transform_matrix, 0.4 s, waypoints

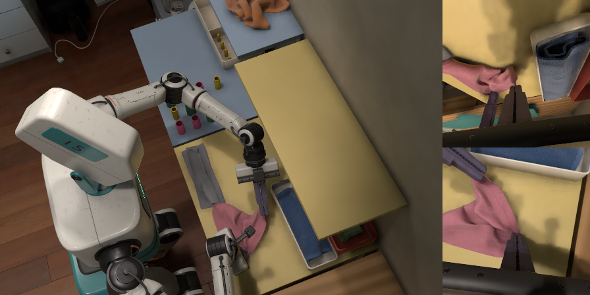R 357 -199 17, 26 9 -96, 8 -99 -7, 2. L 465 -104 68, -12 -66 -74, 98 -18 0, 2. Base. Camera 267 -600 1515, 9 46 -88, 93 -35 -9
right matrix: 0.961 0.080 0.264 0.357 0.058 -0.994 0.089 -0.199 0.269 -0.071 -0.960 0.017; gripper: 0.002
left matrix: 0.137 0.983 -0.124 0.465 0.728 -0.185 -0.661 -0.104 -0.672 0.001 -0.740 0.068; gripper: 0.002
base: 0.000 0.000 0.000

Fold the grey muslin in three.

right matrix: 0.959 0.080 0.271 0.357 0.059 -0.994 0.087 -0.200 0.276 -0.067 -0.959 0.016; gripper: 0.017
left matrix: 0.170 0.974 -0.149 0.459 0.746 -0.226 -0.627 -0.111 -0.644 -0.005 -0.765 0.048; gripper: 0.000
